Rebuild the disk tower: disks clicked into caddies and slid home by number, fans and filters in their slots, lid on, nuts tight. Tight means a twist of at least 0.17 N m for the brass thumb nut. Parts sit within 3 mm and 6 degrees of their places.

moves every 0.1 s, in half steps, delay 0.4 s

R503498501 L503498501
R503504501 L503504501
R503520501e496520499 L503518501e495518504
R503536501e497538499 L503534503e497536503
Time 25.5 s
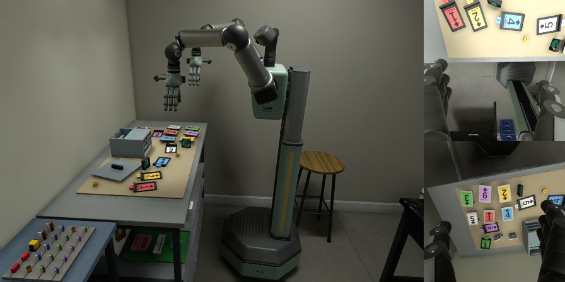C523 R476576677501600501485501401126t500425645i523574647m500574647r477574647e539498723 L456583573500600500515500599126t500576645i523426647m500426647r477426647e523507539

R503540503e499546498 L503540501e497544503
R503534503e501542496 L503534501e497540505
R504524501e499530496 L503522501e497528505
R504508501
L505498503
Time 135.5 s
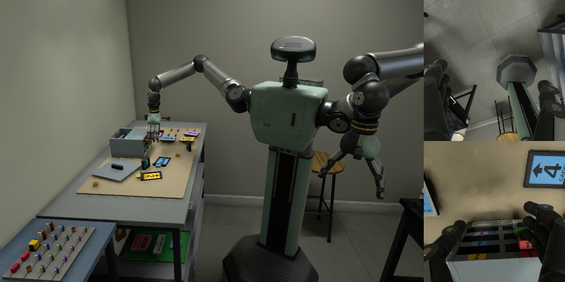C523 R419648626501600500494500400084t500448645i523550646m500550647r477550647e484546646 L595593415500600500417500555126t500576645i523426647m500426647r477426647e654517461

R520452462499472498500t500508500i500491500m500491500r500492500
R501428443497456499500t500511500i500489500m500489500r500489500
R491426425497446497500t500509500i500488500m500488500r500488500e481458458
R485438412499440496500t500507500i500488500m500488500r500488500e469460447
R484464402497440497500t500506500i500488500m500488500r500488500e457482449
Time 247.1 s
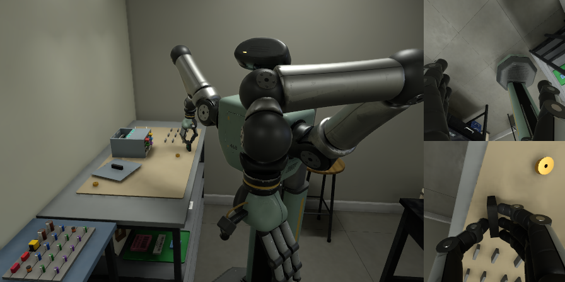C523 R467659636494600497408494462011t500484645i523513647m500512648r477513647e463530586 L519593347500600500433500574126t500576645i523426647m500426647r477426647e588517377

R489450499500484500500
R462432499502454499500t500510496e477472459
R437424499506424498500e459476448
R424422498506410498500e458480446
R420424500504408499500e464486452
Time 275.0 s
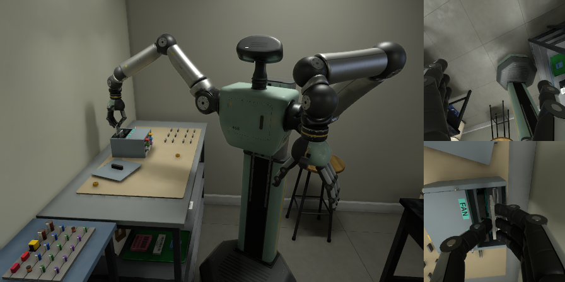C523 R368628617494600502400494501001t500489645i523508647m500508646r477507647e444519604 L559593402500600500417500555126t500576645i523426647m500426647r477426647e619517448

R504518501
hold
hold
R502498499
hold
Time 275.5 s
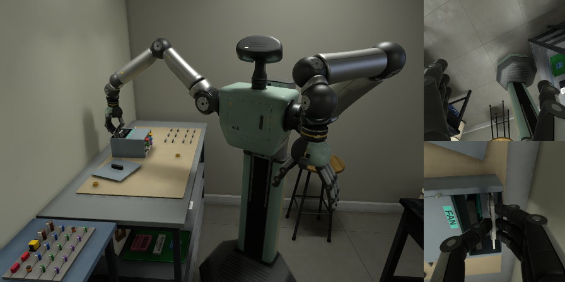C523 R365637617493599511400494499001t500489645i523508647m500508646r477507647e439523602 L559593402500600500417500555126t500576645i523426647m500426647r477426647e619517448

hold
R503504501
R503508501
R503508497
R502504493
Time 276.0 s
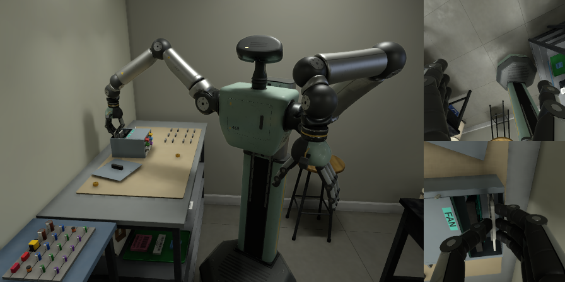C523 R365637617493599510400493499001t500489645i523508647m500508646r477507647e438524603 L559593402500600500417500555126t500576645i523426647m500426647r477426647e619517448

R506506498495500504500
R509508508490500507500
R510510512487500510500
R510508512487500512500
R508504506492500509500
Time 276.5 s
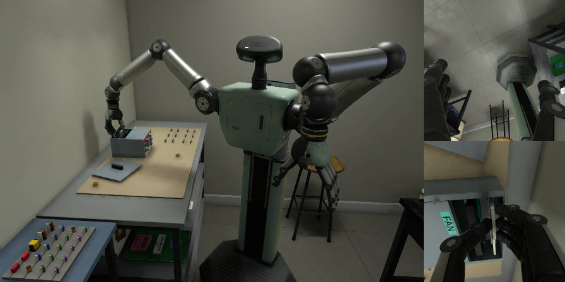C523 R365639616493599510400493499001t500489645i523508647m500508646r477507647e438525603 L559593402500600500417500555126t500576645i523426647m500426647r477426647e619517448

hold
hold
hold
Rt500505498i500497499r500497499
Rt500502500i500499500m500499500r500499500
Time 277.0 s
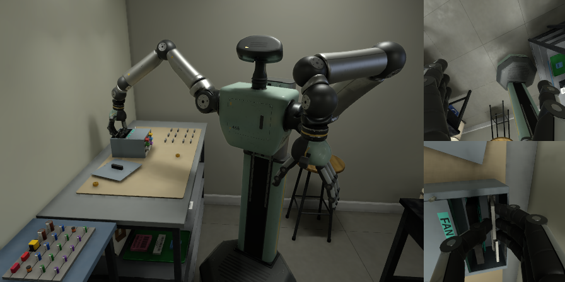C523 R367642618485599501401485500001t500489645i523508647m500508646r477507647e443526612 L559593402500600500417500555126t500576645i523426647m500426647r477426647e619517448

Rt500499500i500501500m500501500r500501500
hold
Rt500499500i500501500m500501500r500501500
Rt500499500i500501500m500501500r500501500
Rt500497500i500503500m500503500r500503500
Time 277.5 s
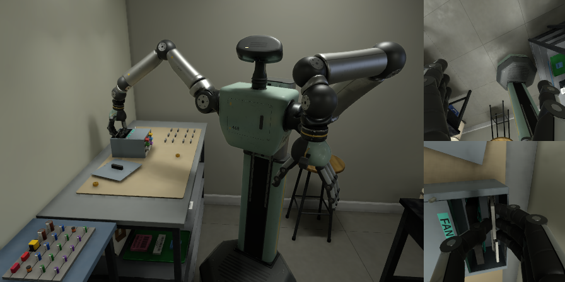C523 R367642618485599501401485500002t500489645i523509647m500508647r477508647e443526612 L559593402500600500417500555126t500576645i523426647m500426647r477426647e619517448

Rt500496500m500503500
Rt500498500i500503500m500503500r500504500
hold
R503494501
R503480501
R503464497500498500500
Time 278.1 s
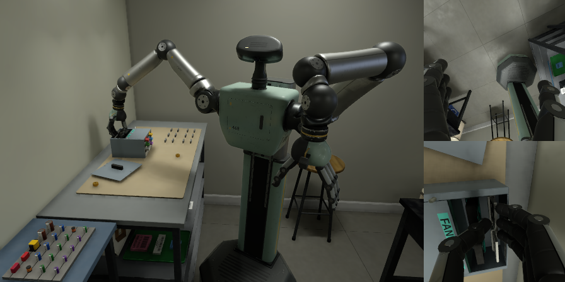C523 R367642618485599501401485500007t500486645i523511647m500511647r477510647e443526612 L559593402500600500417500555126t500576645i523426647m500426647r477426647e619517448

R510464472501484497500
R518474442503468497500e504472465
R522486416505452494500e498470454
R527496399504442492500e495482464
R528512395504438492500e489496478
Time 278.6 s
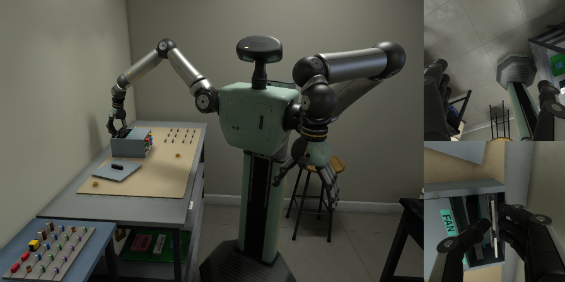C523 R367638617485599501401485499010t500485645i523513647m500513647r477513647e444524611 L559593402500600500417500555126t500576645i523426647m500426647r477426647e619517448

R527528399502436493500e480512489
R524546409502434493500e467522483
R523562418503434495500e457528469
R521574425501438496500e451532465
R518574431498444494500e449538465
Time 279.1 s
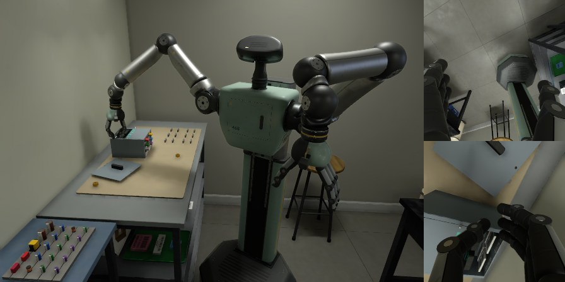C523 R373636595490600499411491455010t500485645i523513647m500513647r477513647e444518603 L559593402500600500417500555126t500576645i523426647m500426647r477426647e619517448

R514560450499456496500e459534471
R512544465497466499500e472526477
R509522482498482501500e486514488
Re495506497
R502496499
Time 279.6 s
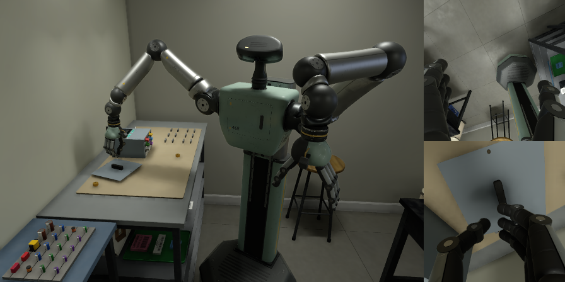C523 R379653572498600496451496413010t500485645i523513647m500513647r477513647e433526595 L559593402500600500417500555126t500576645i523426647m500426647r477426647e619517448

hold
Rm500501500
Rt500496500i500504500m500505500r500504500
Rt500493500i500508500m500508500r500508500
Rt500491500i500509500m500509500r500509500
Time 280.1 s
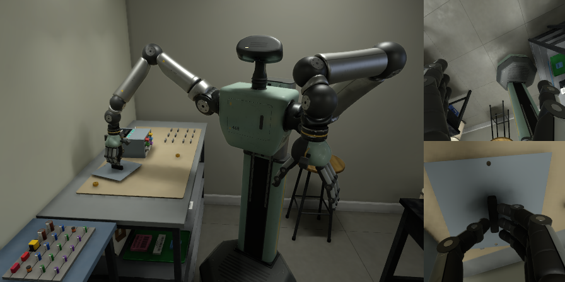C523 R380660567499600495465495406010t500485645i523513647m500513647r477513647e429530592 L559593402500600500417500555126t500576645i523426647m500426647r477426647e619517448

Rr500507500
hold
hold
hold
Rr500500499
hold
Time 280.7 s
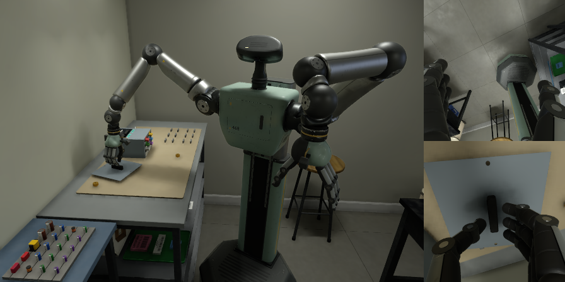C523 R380660567499600495465495407025t500478646i523521647m500521647r477521647e429530592 L559593402500600500417500555126t500576645i523426647m500426647r477426647e619517448

R503500501
R503510501
R503522501
R503530501
R503528503
R503516503
R503504501498500501500
hold
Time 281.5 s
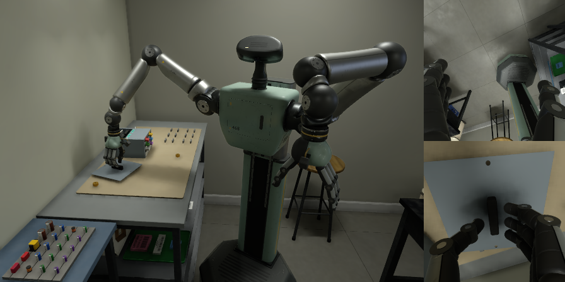C523 R380662567499600495465495407029t500476646i523523647m500523647r477522646e428531592 L559593402500600500417500555126t500576645i523426647m500426647r477426647e619517448

Rt500500499
Rt500503499i500497499m500498499r500499500
Rt500506500i500494500m500494500r500495500
Rt500505500m500495500
Rt500505500i500495500m500496500r500495500
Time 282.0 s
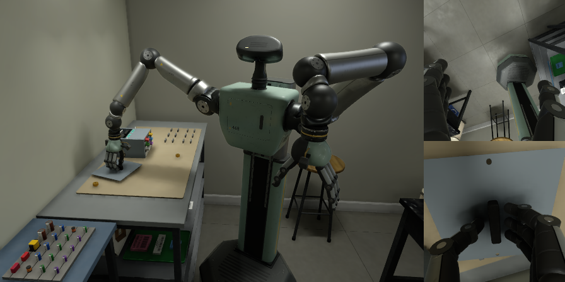C523 R380666568499600494465495407029t500476645i523523647m500523647r477522646e426534593 L559593402500600500417500555126t500576645i523426647m500426647r477426647e619517448

Rt500505500i500494500m500495500r500495500
Rt500505500i500494500m500495500r500495500
Rt500505500i500494500m500495500r500495500
Rt500505500i500500499m500495500r500495500
Rt500506498i500495498m500497499r500497499
Rt500518491i500489495m500491496r500491496
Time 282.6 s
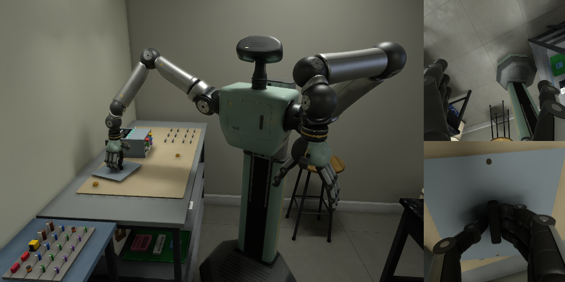C523 R380667568499600494465494407018t500482645i523516647m500517647r477517646e426534593 L559593402500600500417500555126t500576645i523426647m500426647r477426647e619517448

Rt500529483i500482493m500484493r500485493
Rt500532480i500480492m500482492r500483492
R502492499m500482492r500483492
R502470499i500481492
R502442499
R504410501t500530482r500482492e539442492
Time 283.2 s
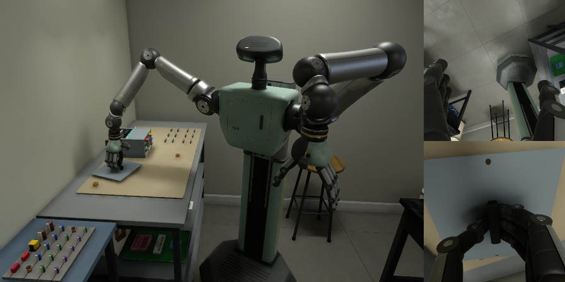C523 R380667568499600495465495407009t500486645i523513647m500513646r477513646e426535593 L559593402500600500417500555126t500576645i523426647m500426647r477426647e619517448

R504384501e552438505
R504374507500504500500e556456539
R505380522500512500500e552478559
R505402555501532497500e547494571
R508430587501552497500e544500566
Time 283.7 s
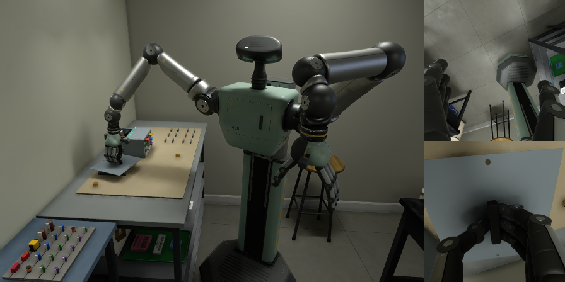C523 R380656568499600494465494407009t500487644i523513647m500513646r477513646e432527593 L559593402500600500417500555126t500576645i523426647m500426647r477426647e619517448

R511466610501564497500e540504555
R512490620502572499500e534508548
R512508620502574499500e527514546
R513514622502574499500e524518545
R512520620500572500500e521524542
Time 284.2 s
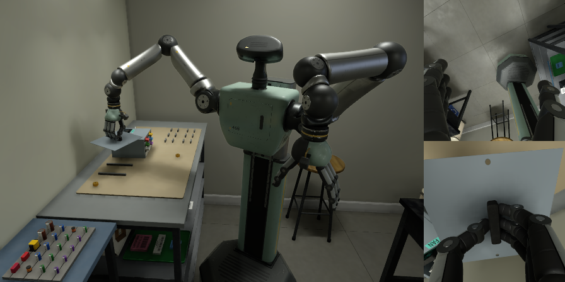C523 R381628579498600495445495417009t500487644i523513647m500513646r477513646e447520609 L559593402500600500417500555126t500576645i523426647m500426647r477426647e619517448

R512524613501568502500e518524536
R512520593501556502500
R508512567501540502500
R506504534502520499500
R505498509502506499500
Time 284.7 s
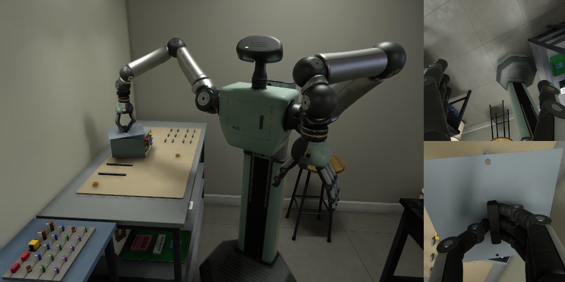C523 R383630611497600498404496471009t500487644i523513647m500513646r477513646e455525623 L559593402500600500417500555126t500576645i523426647m500426647r477426647e619517448

R502496499
hold
hold
R505502503499500504500
R505510503499500509500
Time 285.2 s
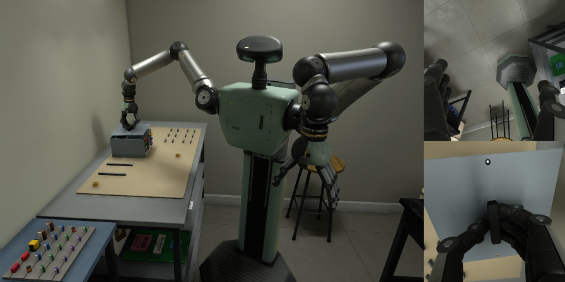C523 R384634626496600499400496503009t500487644i523513647m500513646r477513646e457528628 L559593402500600500417500555126t500576645i523426647m500426647r477426647e618517448

R505510503498500507500
R504506501
R504506499
R502508499
R502510499
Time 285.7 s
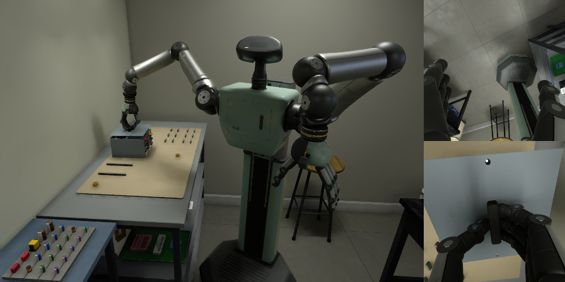C523 R384636627493600499400493503009t500487644i523513647m500513646r477513646e459529629 L559593402500600500417500555126t500576645i523426647m500426647r477426647e619517448

R502514499
hold
R502514499
hold
hold
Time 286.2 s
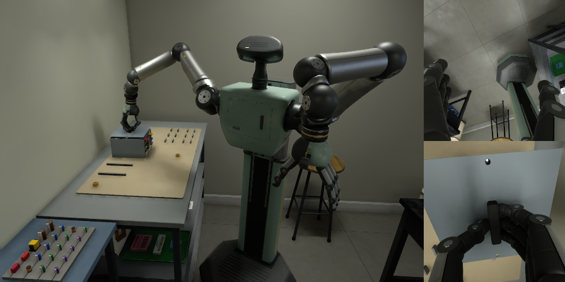C523 R384637627492600499400492503008t500487644i523513647m500513646r477513646e459530630 L559593402500600500417500555126t500576645i523426647m500426647r477426647e618517448

R502506499
R502498499
R502490499500500500500
R502484499
R504484501
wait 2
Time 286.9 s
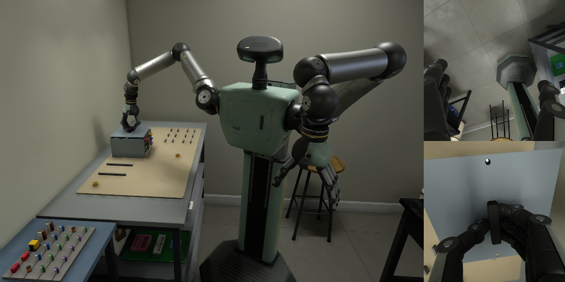C523 R384637627492600499400492503008t500487644i523513647m500513646r477513646e459530630 L559593402500600500417500555126t500576645i523426647m500426647r477426647e618517448

hold
hold
hold
R504500501
R504502501
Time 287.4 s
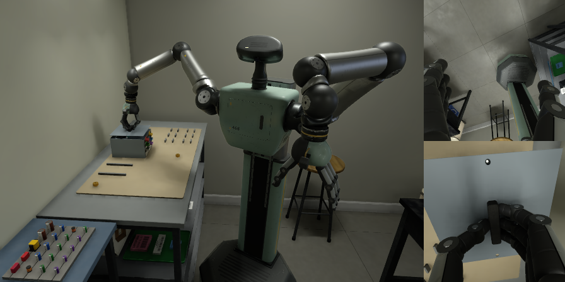C523 R384635627492600499400492503008t500487644i523513647m500513646r477513646e460529630 L559593402500600500417500555126t500576645i523426647m500426647r477426647e619517448

R502504499
R502504499
R503502501
R503500503
R503498501
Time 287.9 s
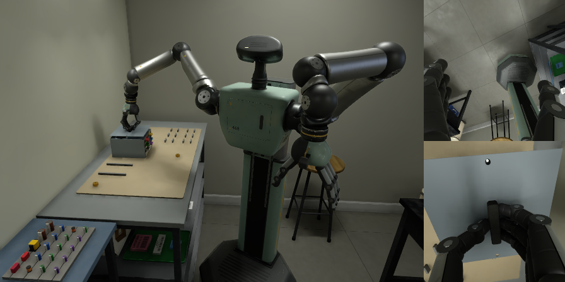C523 R384636627492600499400492503008t500487644i523513647m500513646r477513646e460529630 L559593402500600500417500555126t500576645i523426647m500426647r477426647e618517448

hold
R502498499t500529483i500480491m500481491
R504498499
R504498501
R505498503
hold
